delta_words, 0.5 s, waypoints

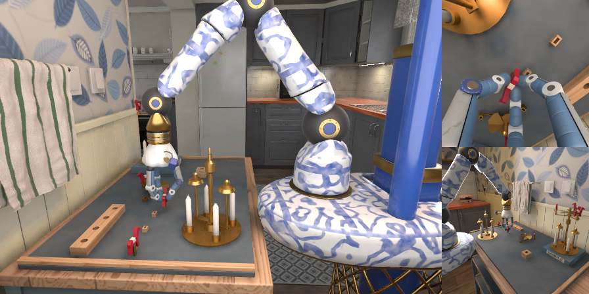R -162 303 662, -1 100 0, -100 -1 -3, 10, tips 0 -17 147, 9 6 147, -9 6 147. Camera 1191, 0 25 97, 100 1 0

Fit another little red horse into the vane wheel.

R right 2 up 38 away 83 tipaway 1 ccw 8 tipright 3 close 9t500514494i485490490m513491491
